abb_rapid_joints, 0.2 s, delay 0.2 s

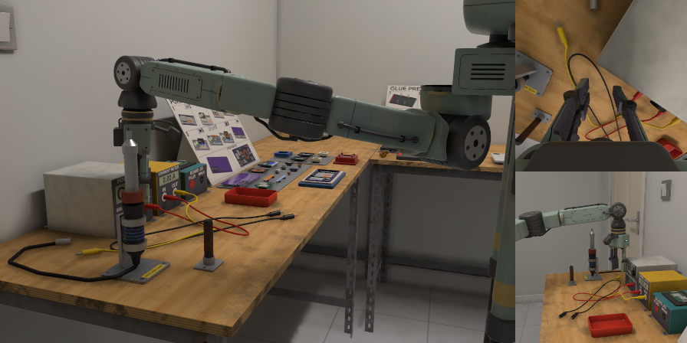R joints -57 102 87 66 -98 -96 -48, 811 257 859, 3 3 -100, 62 -79 0, 40. Torso joints 557. Base. Camera 156 1048 1121, 42 -88 -21, -90 -43 0
MoveAbsJ [-57.2,101.8,86.9,66.1,-97.8,-95.9,-47.7], vmax, fine, tool0;
g_MoveTo 39.6;
Set_torso [556.7];
Set_base [0.0,0.0,0.0];

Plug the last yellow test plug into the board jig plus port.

MoveAbsJ [-54.6,100.6,88.3,48.9,-94.0,-95.6,-45.9], vmax, fine, tool0;
Set_base [0.2,0.0,0.0];
